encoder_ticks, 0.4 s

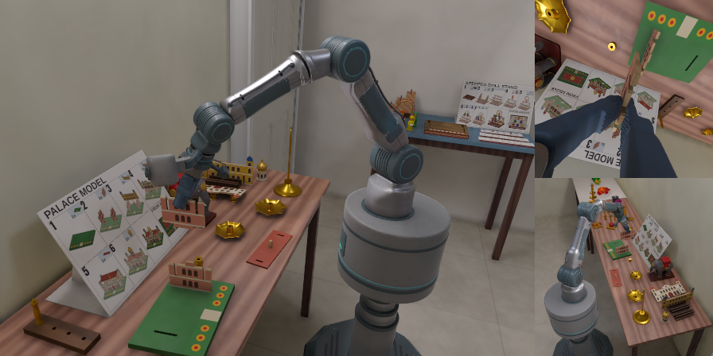R joints -38 32 84 -21 48 52, 607 371 261, 40 -3 -92, 4 100 -1, 5. Torso joints 151. Base. Camera 222 1246 778, 16 -89 -43, -98 -19 3
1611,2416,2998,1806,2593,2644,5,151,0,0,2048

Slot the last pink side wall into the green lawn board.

1527,2527,2861,1790,2640,2719,0,151,0,0,2048
